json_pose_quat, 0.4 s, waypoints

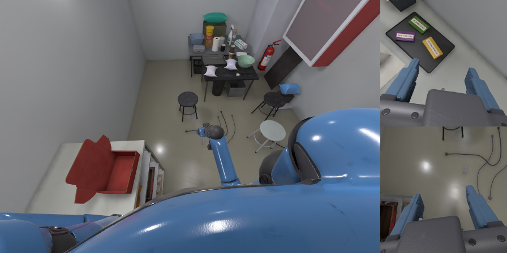R 471 -222 138, 59 -1 -81, -1 -100 0, 70. L 134 611 319, -27 65 -71, 92 38 0, 76. Base. Head -17 58. Camera 96 -20 838, 51 -16 -85, -29 -96 0
{"right": {"position": [0.471, -0.222, 0.138], "rotation": [0.003, 0.951, -0.003, 0.309], "gripper": 0.070}, "left": {"position": [0.134, 0.611, 0.319], "rotation": [0.320, -0.513, -0.768, -0.211], "gripper": 0.076}, "base": [0.000, 0.000, 0.000], "head": [-0.298, 1.009]}

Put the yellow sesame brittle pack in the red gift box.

{"right": {"position": [0.471, -0.222, 0.096]}, "left": {"position": [0.134, 0.611, 0.277], "rotation": [0.320, -0.515, -0.767, -0.211]}, "base": [0.000, 0.000, -0.001]}
